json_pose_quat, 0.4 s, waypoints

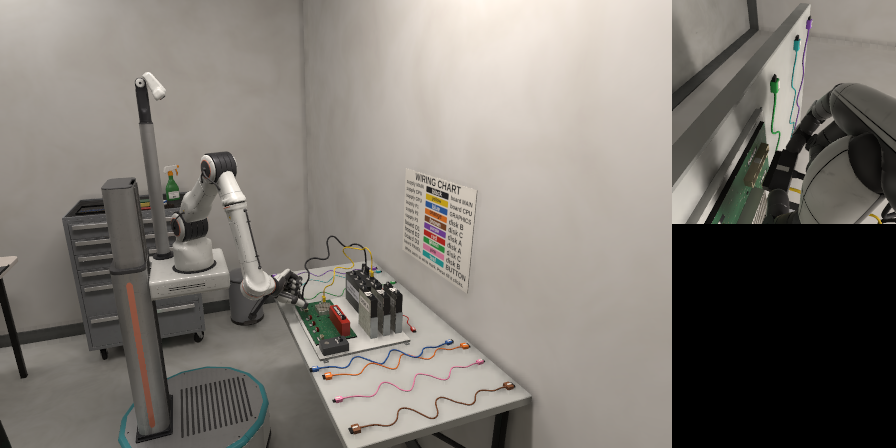R 451 -252 54, 83 -2 -55, 2 100 -1, 28, tips 22 33 155, 23 100 156, 9 64 89, -14 61 79, -31 60 72. Base. Camera 62 -1672 814, 33 90 -29, 94 -35 -1
{"arm": {"position": [0.451, -0.252, 0.054], "rotation": [0.474, 0.009, 0.880, -0.008], "gripper": 0.028, "thumb": [0.022, 0.033, 0.155], "index": [0.023, 0.100, 0.156], "middle": [0.009, 0.064, 0.089], "ring": [-0.014, 0.061, 0.079], "little": [-0.031, 0.060, 0.072]}, "base": [0.000, 0.000, 0.000]}

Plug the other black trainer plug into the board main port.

{"arm": {"position": [0.452, -0.252, 0.051], "rotation": [0.472, 0.010, 0.882, -0.010], "gripper": 0.012, "thumb": [0.025, 0.055, 0.148], "index": [0.026, 0.079, 0.148], "middle": [0.009, 0.063, 0.090], "ring": [-0.015, 0.060, 0.079], "little": [-0.030, 0.059, 0.073]}}
